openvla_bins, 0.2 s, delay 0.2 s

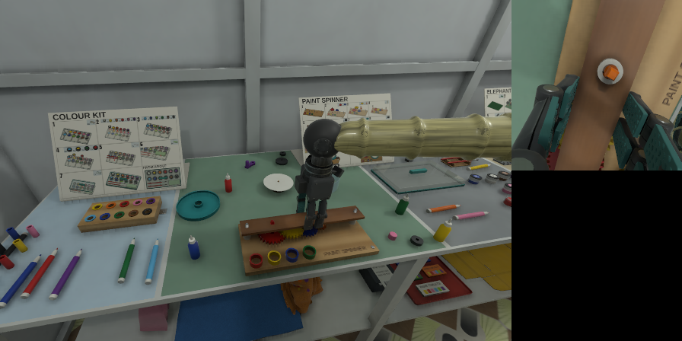R 149 124 612, 0 84 54, 18 53 -83, 47. Base. Camera 1305, 0 -84 -54

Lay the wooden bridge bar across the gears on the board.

128 129 128 128 128 128 139 128 128 128
